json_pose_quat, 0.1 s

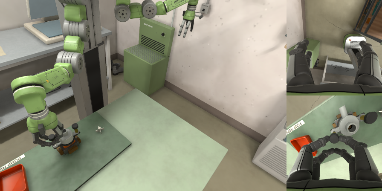R 296 -599 137, 0 0 -100, 61 80 0, 20, tips 19 -18 147, 18 18 147, -18 6 142, -18 -6 143. L 418 473 288, 0 0 -100, 0 -100 0, 126, tips 18 74 147, 18 -74 147, -18 -74 147, -18 74 147. Base. Camera 775 -781 745, -35 67 -65, 85 52 8
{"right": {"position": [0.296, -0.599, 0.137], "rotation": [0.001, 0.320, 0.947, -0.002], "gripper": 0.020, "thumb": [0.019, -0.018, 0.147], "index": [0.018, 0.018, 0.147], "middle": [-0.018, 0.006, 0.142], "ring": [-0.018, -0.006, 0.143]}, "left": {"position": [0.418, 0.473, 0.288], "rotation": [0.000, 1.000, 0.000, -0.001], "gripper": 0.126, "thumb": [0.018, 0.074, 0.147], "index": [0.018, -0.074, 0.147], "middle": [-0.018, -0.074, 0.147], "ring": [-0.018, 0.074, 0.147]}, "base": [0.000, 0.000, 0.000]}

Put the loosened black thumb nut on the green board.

{"right": {"position": [0.303, -0.607, 0.141], "rotation": [-0.004, 0.316, 0.949, -0.002], "gripper": 0.005, "thumb": [0.019, -0.002, 0.140], "index": [0.018, -0.002, 0.138], "middle": [-0.018, -0.002, 0.138], "ring": [-0.018, 0.003, 0.138]}, "left": {"position": [0.418, 0.474, 0.288], "rotation": [0.001, 1.000, 0.000, -0.001]}}
